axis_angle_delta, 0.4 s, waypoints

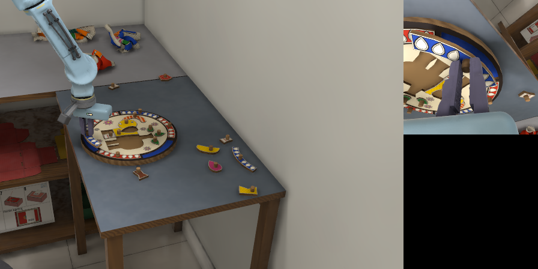R 475 -45 70, 0 -1 -100, -85 53 0, 11. Base. Camera 292 -1278 831, 35 77 -53, 92 -38 6

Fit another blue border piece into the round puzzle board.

position: 0.2 2.6 -2.0; rotation: -0.01 0.00 -1.00 4.5; gripper: 0.0
